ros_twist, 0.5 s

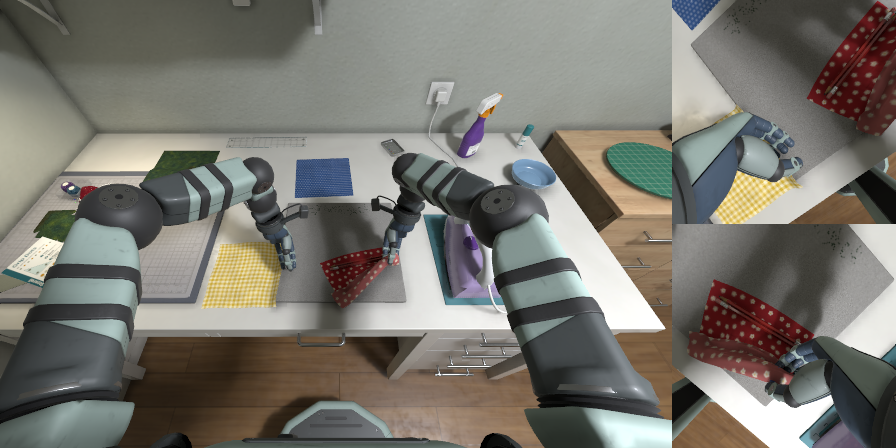R 496 -134 195, -80 16 -58, 59 3 -81, 18, tips 13 24 104, 18 55 105, 3 55 106, -10 55 102. L 480 113 196, -73 -23 -65, -66 -5 75, 16, tips 13 -25 104, 18 -53 105, 4 -54 105, -11 -54 102. Base. Head 0 52. Camera 132 0 815, 61 0 -79, 0 -100 0

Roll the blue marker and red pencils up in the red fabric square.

right_twist: {linear: {x: 0.000, y: 0.000, z: 0.000}, angular: {x: 0.00, y: 0.00, z: 0.00}}
right_gripper: {position: 0.016}
right_thumb: {thumb_x: 0.000, thumb_y: -0.002, thumb_z: 0.001}
right_index: {index_x: 0.000, index_y: 0.000, index_z: 0.000}
right_middle: {middle_x: 0.000, middle_y: 0.000, middle_z: 0.000}
right_ring: {ring_x: 0.000, ring_y: 0.000, ring_z: 0.000}
left_twist: {linear: {x: -0.008, y: -0.053, z: 0.003}, angular: {x: 0.12, y: -0.46, z: 0.02}}
left_gripper: {position: 0.014}
left_thumb: {thumb_x: 0.000, thumb_y: -0.005, thumb_z: -0.002}
left_index: {index_x: 0.000, index_y: 0.003, index_z: 0.000}
left_middle: {middle_x: 0.000, middle_y: 0.003, middle_z: 0.000}
left_ring: {ring_x: 0.000, ring_y: 0.003, ring_z: 0.000}
cmd_vel: {linear: {x: 0.000, y: 0.000}, angular: {z: 0.000}}
head: {pan: 0.00, tilt: 0.00}
